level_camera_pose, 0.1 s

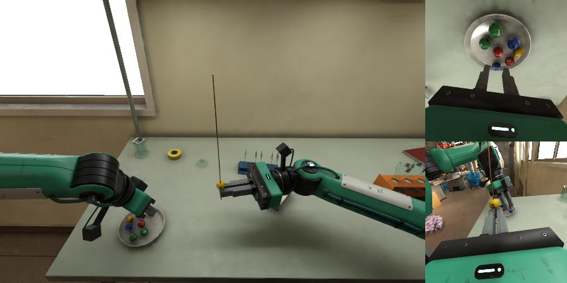R 29 372 329, -99 4 -17, -17 -4 99, 4. L -178 462 343, 19 92 34, -86 -1 51, 27. Base. Head 1 35. Camera 501, 0 57 82, 100 0 0
R507593332401504483483496599004 L455615336519592534414499551027 B500500500 E500500

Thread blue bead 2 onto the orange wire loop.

R507593332401504483483496599000 L456619337 E501500
